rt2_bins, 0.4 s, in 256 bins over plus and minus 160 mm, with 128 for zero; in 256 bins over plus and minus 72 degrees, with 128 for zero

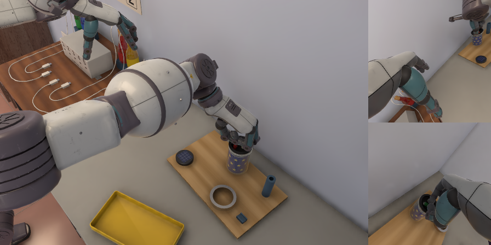R 937 -392 122, 4 -5 -100, 60 -80 6, 0, tips 24 49 133, 27 68 135, 9 54 92. L 693 -26 276, 0 0 -100, -100 0 0, 119, tips 21 14 152, 30 -130 154, 6 -130 154. Camera 588 -840 809, 26 62 -74, 92 -39 0

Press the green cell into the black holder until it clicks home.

0 128 128 118 128 128 128 255 128 128 128 128 128 128 128 127 124 128 128 128 128 128 128 0 128 128 128 128 128 128 128 128 128
